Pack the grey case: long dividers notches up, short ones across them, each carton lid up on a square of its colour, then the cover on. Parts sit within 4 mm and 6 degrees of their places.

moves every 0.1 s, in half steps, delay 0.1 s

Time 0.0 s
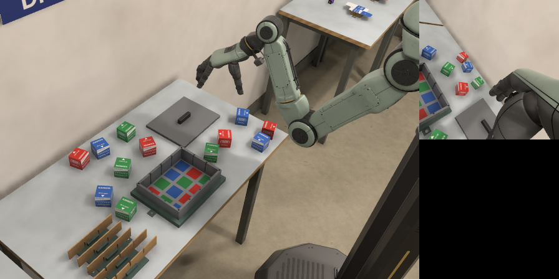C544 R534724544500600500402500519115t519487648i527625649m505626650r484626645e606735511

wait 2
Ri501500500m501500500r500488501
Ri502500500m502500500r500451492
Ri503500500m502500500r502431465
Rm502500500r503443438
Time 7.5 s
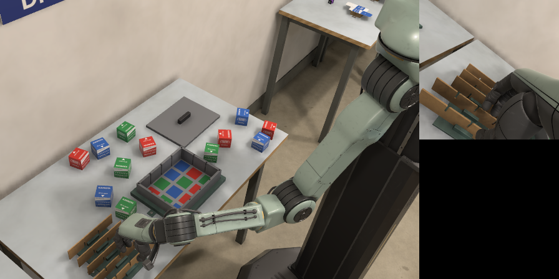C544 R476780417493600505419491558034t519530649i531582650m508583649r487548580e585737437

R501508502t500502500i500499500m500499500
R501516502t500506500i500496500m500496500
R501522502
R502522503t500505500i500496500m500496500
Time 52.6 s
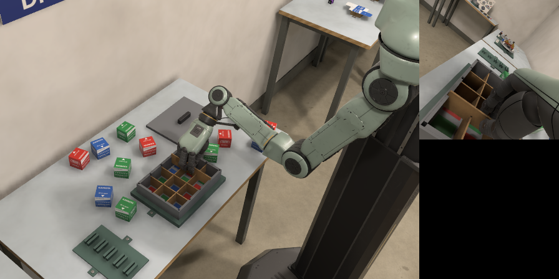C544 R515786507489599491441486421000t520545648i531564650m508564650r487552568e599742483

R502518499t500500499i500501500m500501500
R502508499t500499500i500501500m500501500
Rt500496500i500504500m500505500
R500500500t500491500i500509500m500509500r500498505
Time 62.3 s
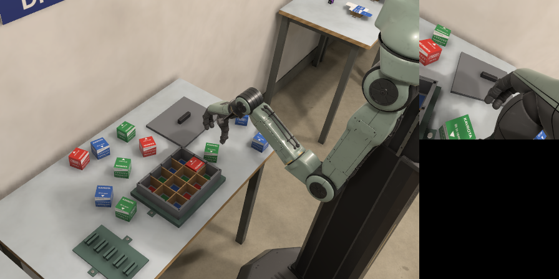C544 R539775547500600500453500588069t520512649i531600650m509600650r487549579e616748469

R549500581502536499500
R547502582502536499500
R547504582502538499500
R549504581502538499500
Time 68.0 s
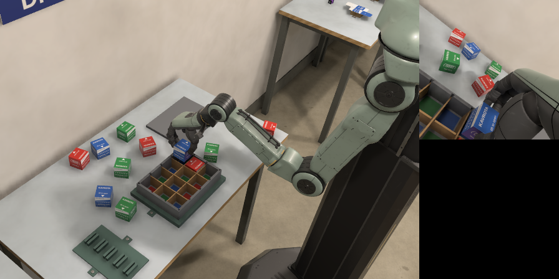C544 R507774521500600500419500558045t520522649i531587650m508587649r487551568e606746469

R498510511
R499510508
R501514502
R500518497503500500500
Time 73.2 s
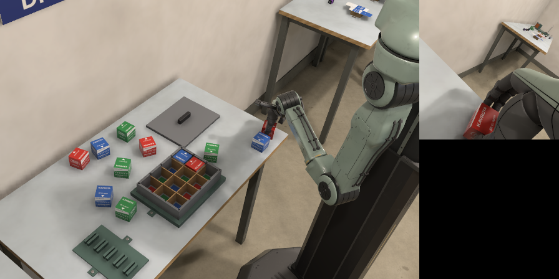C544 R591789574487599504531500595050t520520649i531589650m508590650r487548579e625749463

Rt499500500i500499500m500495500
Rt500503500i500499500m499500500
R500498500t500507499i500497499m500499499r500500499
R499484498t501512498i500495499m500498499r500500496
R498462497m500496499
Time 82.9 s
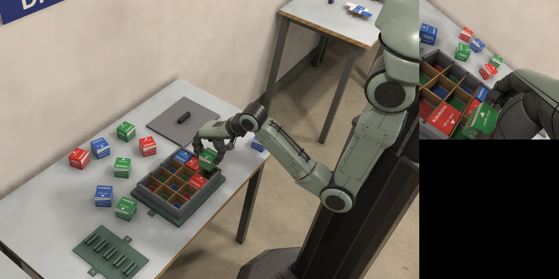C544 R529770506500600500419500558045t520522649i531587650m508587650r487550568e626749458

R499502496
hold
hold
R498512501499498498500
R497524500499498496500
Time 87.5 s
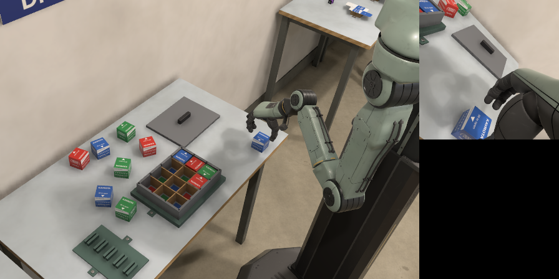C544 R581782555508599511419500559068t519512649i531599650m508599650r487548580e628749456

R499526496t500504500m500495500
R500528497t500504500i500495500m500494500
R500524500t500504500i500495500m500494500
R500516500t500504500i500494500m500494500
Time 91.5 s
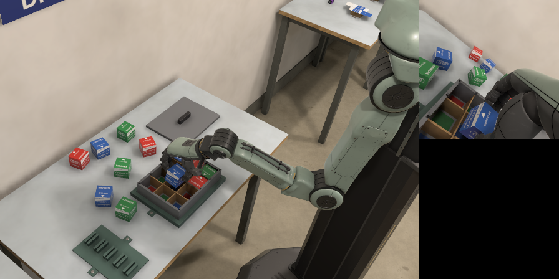C544 R503775491492599509420488558045t519521649i531585650m508585650r487552567e616749459

R500508500
R506506501
R508506501
R503506500501500494500
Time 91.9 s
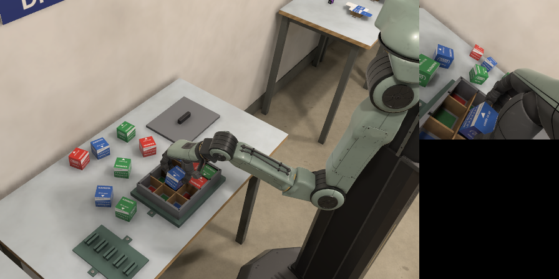C544 R504777491491599509420488558045t520521649i531585650m508585650r487552567e617749459

R497508500503500490500
R490514497503498483500
R486518498503498480500
R490512500502500486500
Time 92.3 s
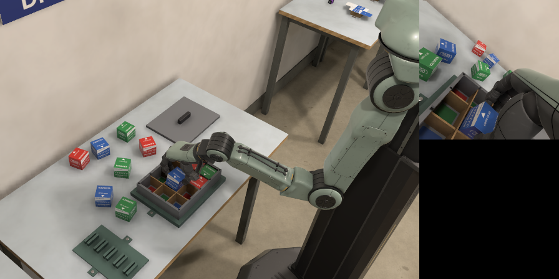C544 R503779491498599510419493558045t520521649i531585650m508585650r487552567e613748460

hold
hold
R502498499
hold
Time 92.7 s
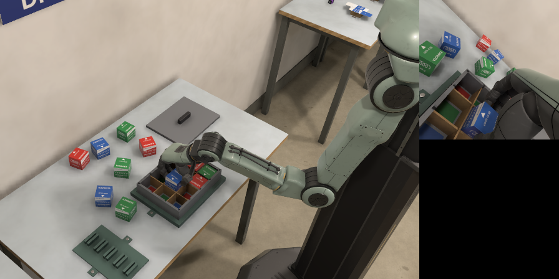C544 R502780491505599511418497558045t520521649i531585650m508585650r487552567e609748460

Rt500511498i499495499
R500504500500500497500t500506500i500498500m500497500
R497510500501500494500t501500500i501500500m500499500
R496512498501500494500t500499500i500501500m500501500
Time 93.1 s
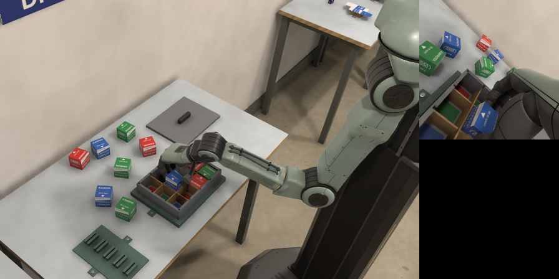C544 R502781491505599511418498558046t520521649i531586650m508585650r487552567e608747460

R496510498
R497508500500500497500t500499500i500501500m500501500
R497506500i500501500m500501500
R499496498t500496500i500505500m500505500r500500501
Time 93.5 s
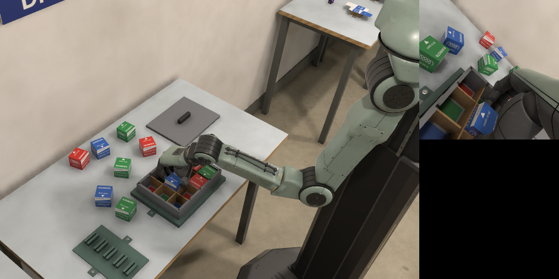C544 R502783491509599511418500558049t521519649i531587650m508587650r487552567e607747460

R500482500t499494500i500509500m500510500r500498505
R486472505498496501500t499493500i500511500m500511500r500496508
R463468514498490501500t499496500r500497508
R442472525496484501500t500499500i499503500r500499506
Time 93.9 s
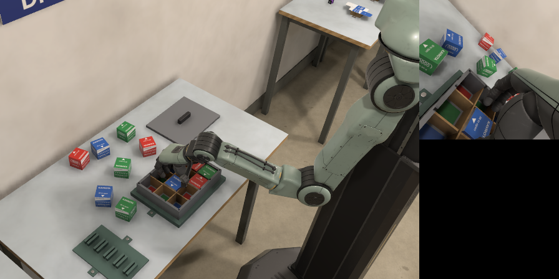C544 R499779491508599511417500556067t520512649i531598650m509598650r487549574e602746461

R420482533494474502500r500500504
R411490537492468503500r500500503
R409494539491466504500
R409498539489466505500
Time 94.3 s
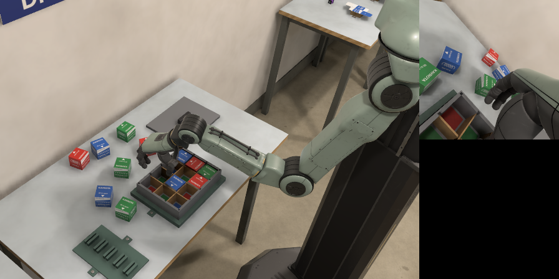C544 R481776499506600508407502538068t520512649i530599650m509599650r487548579e586740468

R411504537492466506500
R417508536492470506500
R428514530494474505500
R440520526496480505500
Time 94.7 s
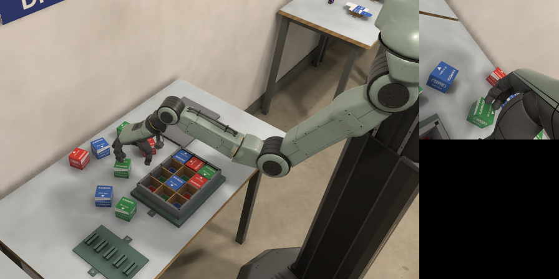C544 R462777507502600502401502514068t520512649i530599650m508599650r487548579e570729478

R462524515496490505500
R480524507
hold
R499504498501500502500
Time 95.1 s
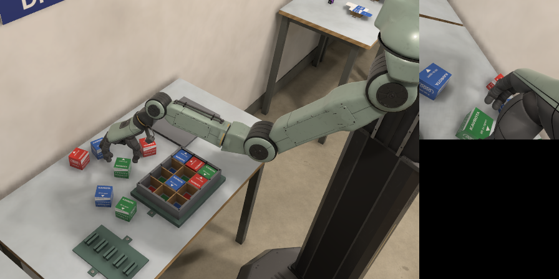C544 R455782510501600500400501507068t520512649i530599650m508599650r487548579e566725482

hold
hold
R500510500t500501500i500498500m500498500
R500520500t500504500i500495500m500495500
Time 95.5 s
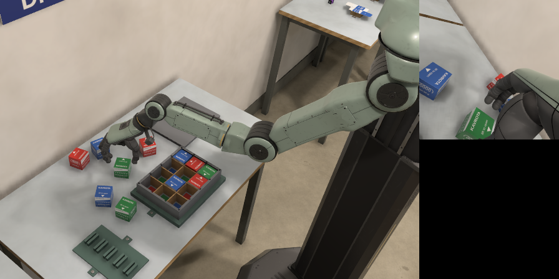C544 R455782510500600500400500507068t520512649i530599650m508599650r487548579e566725481

R500526500m500495500
R500528500t499504500i500495500m500495500
R500522500t499504500i500495500m500494500
R500514500t500504500i500495500m500494500
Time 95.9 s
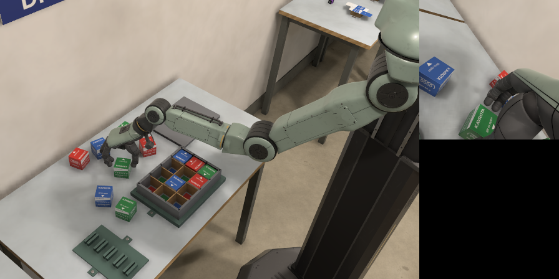C544 R455788510500600500400500507058t520516649i530593650m508593650r487548579e565724482

R502508499t500504500i500495500m500494500
Rt500504500i500495500m500494500
Rt500505500i500495500m500494500
Rt500500499i500494500m500500499
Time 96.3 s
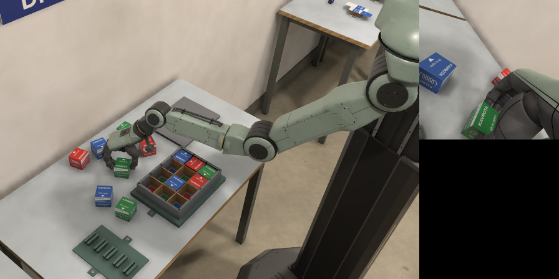C544 R455790509500600500400500507048t520520649i530587650m508586650r487548579e565725481

R500496500t500504499i500499500m500498499
R500486500t500509499i500498499m500496499r500500498
R500470500500502500500t501513499i500497499m499494499r500500496
R508448497498506501500i500495499
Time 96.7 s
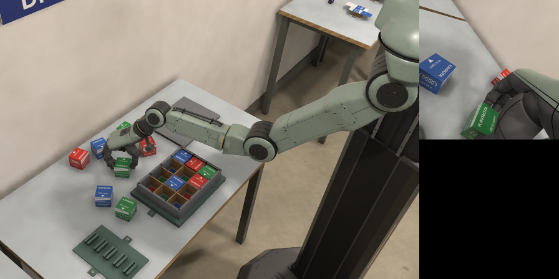C544 R455788509500600500400500507047t519520649i531586650m509586650r487548579e566725481

R516430495498512501500r500500496
R534430493496522501500i499495499m500494498r500500497
R548440488493530500500r500500497
R564458483493532500500r500501497
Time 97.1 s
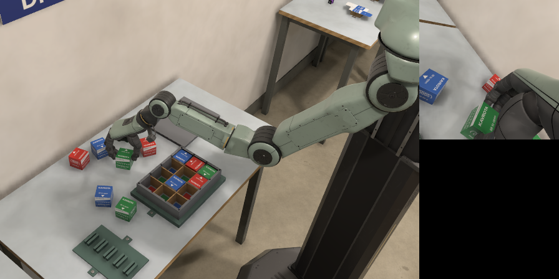C544 R458775509498600498402499517045t520521649i531586650m508585650r487548574e570729479

R574474483493532500500
R582490480491534501500r500501497
R584498479491534501500
R579504480493530500500t500511498r500501498
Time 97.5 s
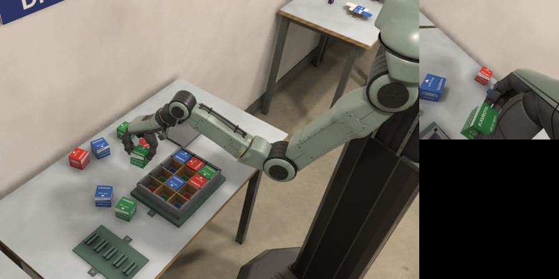C544 R476768504495600493410498544045t520521649i530586650m508585650r487550570e588740471

R573506481494526499500
R557510486496516498500r500502498
R536510491499506498500
R518508497
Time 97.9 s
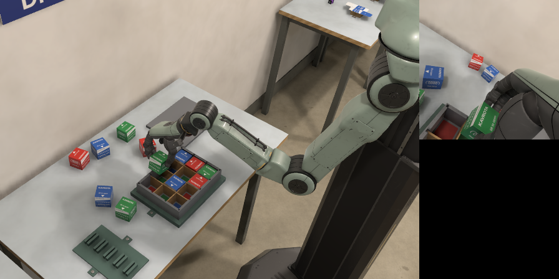C544 R490769500492599490418499558045t519521649i530586650m508585650r487552568e599745467

R506504498
hold
hold
R500510500502498499500
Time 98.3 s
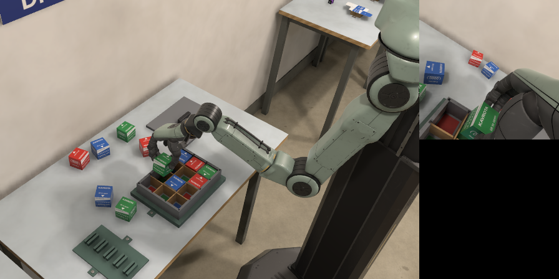C544 R491770500493599490419500558045t519521649i530586650m508585650r487552567e599745467

R502520499504498499500
R502524499
R500520500
R497518502501500502500
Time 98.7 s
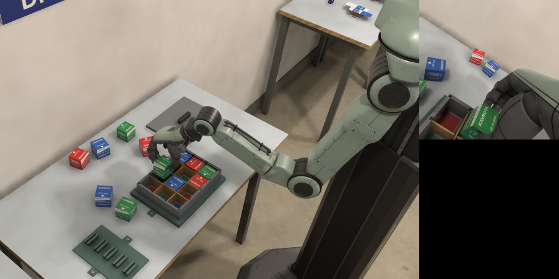C544 R491774500493599492418499557045t519521649i530586650m508585650r487552567e600745466

R494518505
R498514504
R501506504
R502506503503500498500
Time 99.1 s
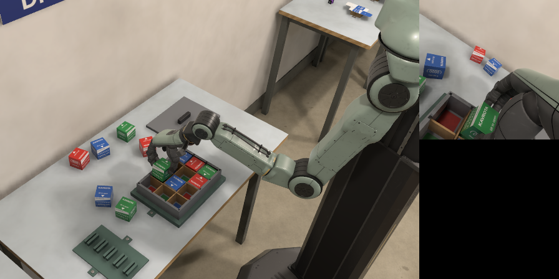C544 R491777500493599493418498557045t519521649i530586650m508585650r487552567e601745466

R500508497505500496500
R497512492510500493500
R496514488513500491500
hold
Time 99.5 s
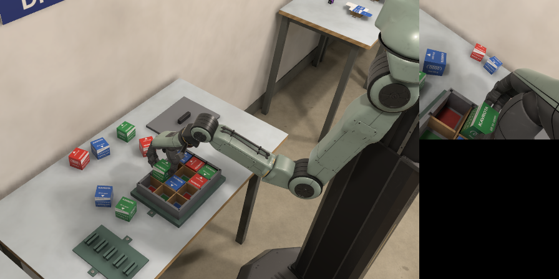C544 R491780500496600497418499557045t519521649i530586650m508585650r487552567e600745465

R500502497503500498500
hold
hold
R499500498502500499500t500508499i500496499m500495498
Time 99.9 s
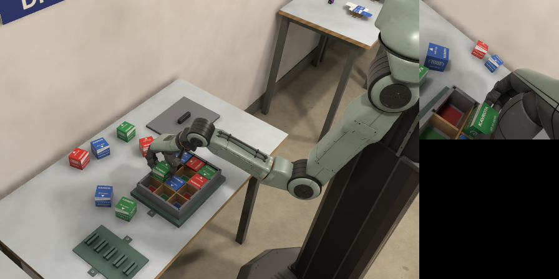C544 R491781500499600501418499557045t519521649i530586650m508585650r487552567e599745465

R498502497503500498500t500503500i500499500m500498500
R499504498t500499500i500501500m500501500
R500502500502500499500
Ri500501500m500501500
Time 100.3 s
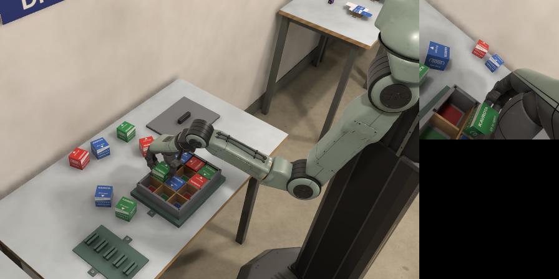C544 R490781499500600502418499557048t519519649i531586650m508586650r487552567e599745465

Rt500499500i500502500m500501500
R499488498t500497500i500504500m500503500
R494476495500498500500t500494500i500510500m500508500r500498504
R469474485500490500500t500492500i500511500m500511500r500497507
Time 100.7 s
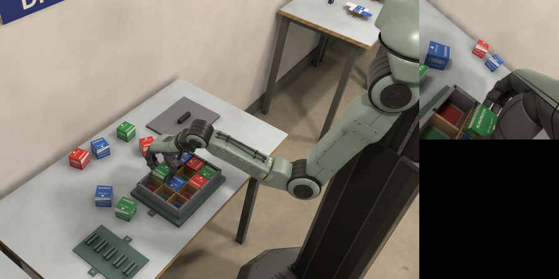C544 R490780499500600503418499557051t519518649i531588650m508588650r487552567e599745465

R443482472500484500500t500495500m500509500r500497508
R424490464499474498500t500499500r500499507
R419494460497466500500r500500505
R416496460498462501500r500500503
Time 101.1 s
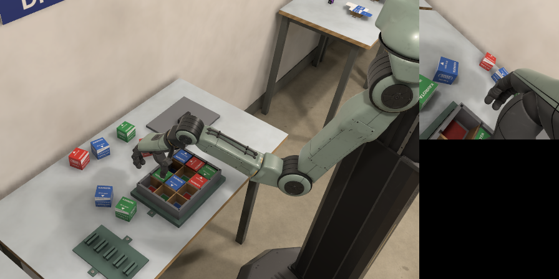C544 R477776493501600502410500543068t519512649i531599650m508599650r487549577e586740466

R416498460498462501500r500500502
R416502460498462501500
R418506458497464502500
R422512460497468502500
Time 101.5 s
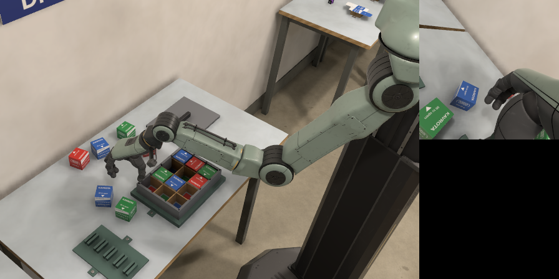C544 R459776484501600502401501516068t519512649i531599650m508599650r487549579e570731468

R430518465498472501500
R451524476498482501500
R475526489
R492518496500498503500
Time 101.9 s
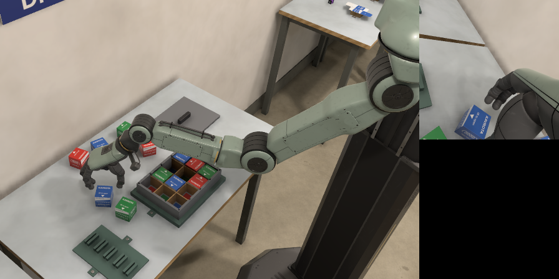C544 R445781477501600500400501499068t519512649i531599650m508599650r487549580e560723469

hold
R500500500
hold
R500502500t500501500i500499500m500498500
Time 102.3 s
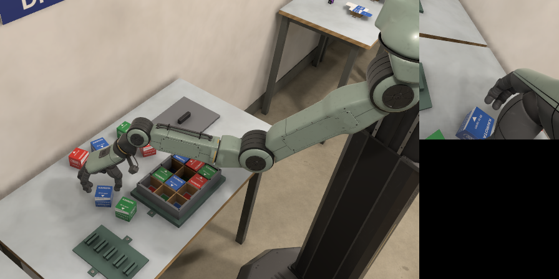C544 R445782477500600500400500498068t519512649i531599650m508599650r487549580e560723469

R500508500t500505500i500495500m500495500
R500518500500502500500m500495500
R499524498t500505500i500495500m500494500
R499526498t500504500i500495500m500494500
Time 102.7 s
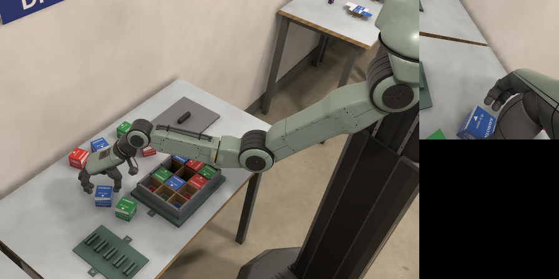C544 R445785477500600500400500499059t519516649i531595650m508595650r487549580e559722468

R500522500t500504500i500495500m500494500
R500516500t500504500i500495500m500494500
R500508500t500504500i500495500m500494500
Rt500499500i500495500m500499500
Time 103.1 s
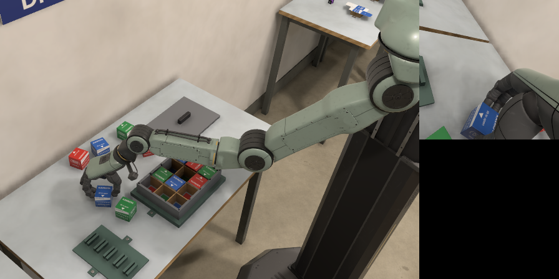C544 R444789477500600500400500499049t519520649i531589650m508588650r487549580e559722468

Ri500495500
Rt500504500i500499500m500497499
Rt501510499i500499500m500495499r500500498
R500488500t501513498i500498499m500494498r500500496
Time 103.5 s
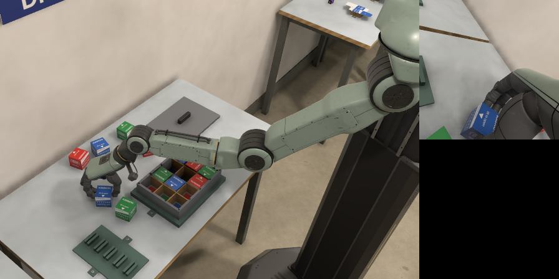C544 R444789477500600500400500499047t519520649i531586650m508586650r487549579e559722468

R500472500i499496499
R504446499500496500500t501512498i499494499m500493498r500500497
R512426499500490500500r500500497
R526422498500480500500r500500497
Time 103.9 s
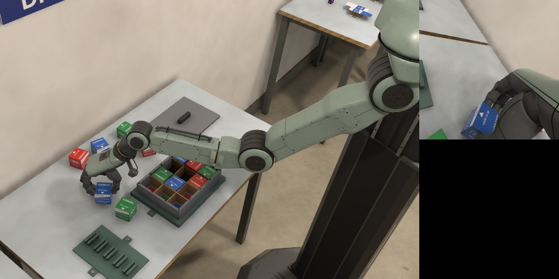C544 R445781477500600500400500497045t520522649i530586650m509586650r487549575e561723469

R540432498499470498500r500501497
R556454496499466498500r500501497
R570474494499464498500
R578492495499464498500t500511498r500501497
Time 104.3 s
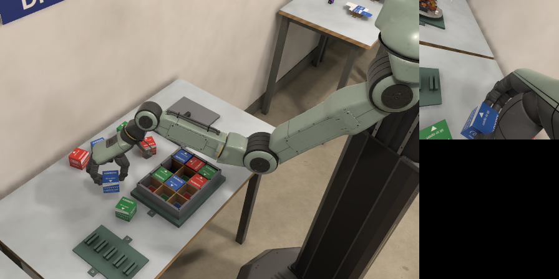C544 R453769476499600501402499478045t520522649i530586650m509586650r487550571e565727470

R580498494499464498500
R580500494499464498500
R580500494499464498500t500512499i500495499r500501499
R578502495499464498500
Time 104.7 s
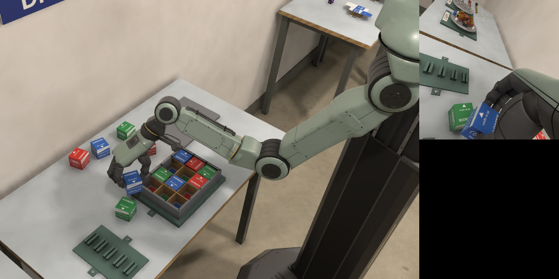C544 R472768474499600500413499450045t520521648i530586650m509585650r487551568e578735472

R580502494500464497500
R580502494500464497500
R579502492498464497500
R577504494498470497500
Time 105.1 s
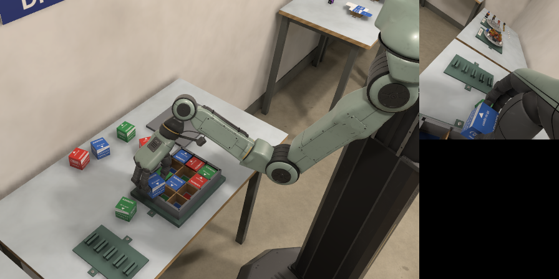C544 R490768473499600501430500429045t519521649i531585650m509585650r487551568e586739472

R574508496500476497500
R559512496500486497500
R538510497499494498500
R518508497
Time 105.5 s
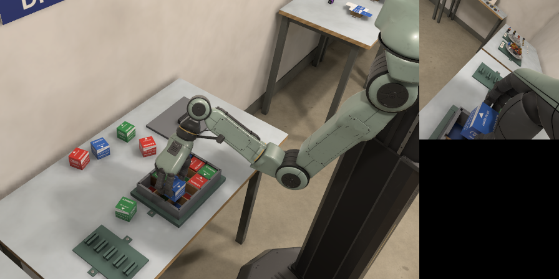C544 R504770472499600500441500419045t519521649i531585650m509585650r487551568e594743471

R504504499
hold
hold
R499508498
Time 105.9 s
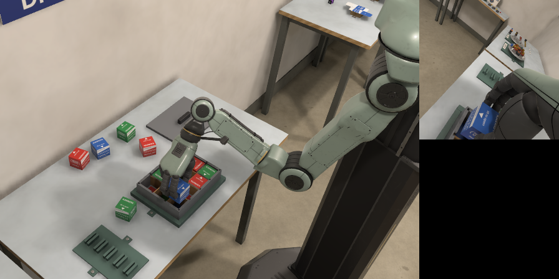C544 R505770472500600500442500419045t519521649i531585650m509585650r487551568e594743470

R497520500
R497522500
R500518500
R501514494
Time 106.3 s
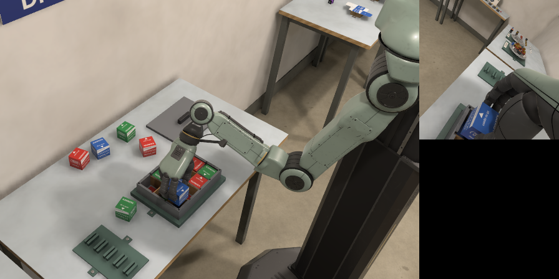C544 R505774472500600500442500419045t519521649i531585650m509585650r487551568e595743470

R502512489
R503512490
R502514499
R500516503
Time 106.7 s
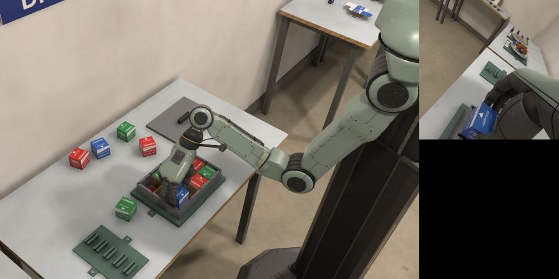C544 R505777470500600500442500419045t519521649i531585650m509585650r487551568e596744469

R501516504
R500510503
hold
hold
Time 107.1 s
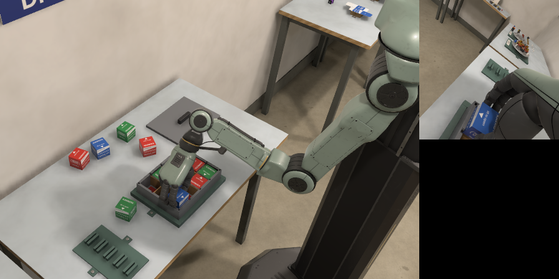C544 R505780471500600500442500419045t519521649i531585650m509585650r487551568e597744469

hold
R500502500t501506499i500498499m500497499
R500504500t500499500i500499500m500499500
R502504499i500501500m500501500
R500504500
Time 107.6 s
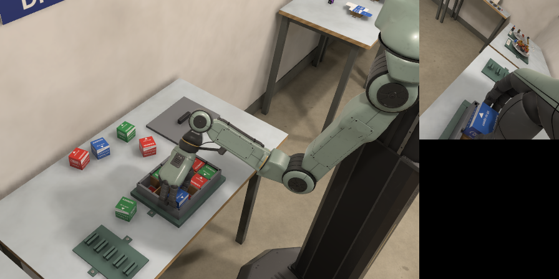C544 R505781471500600500442500419047t519520649i531586650m509586650r487551568e597744469

Rt500500499i500501500m500501500
Rt500499500i500502500m500501500
R500490500t500496500i500506500m500506500r500500501
R496478498t500493500i500512500m500512499r500498505
